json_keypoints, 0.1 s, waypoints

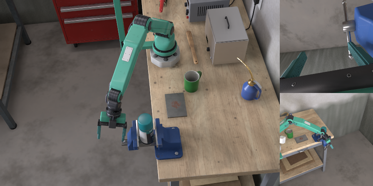R 575 -304 119, 40 -21 -89, 9 98 -19, 100. Camera 1437 -114 1564, -61 -2 -80, 6 100 -7
{"arm": {"points": [526.8, -278.8, 225.6, 569.8, -362.8, 130.3, 580.4, -245.8, 107.2]}}

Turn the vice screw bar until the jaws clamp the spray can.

{"arm": {"points": [590.6, -287.3, 173.5, 623.0, -363.6, 68.0, 628.2, -244.7, 51.9]}}
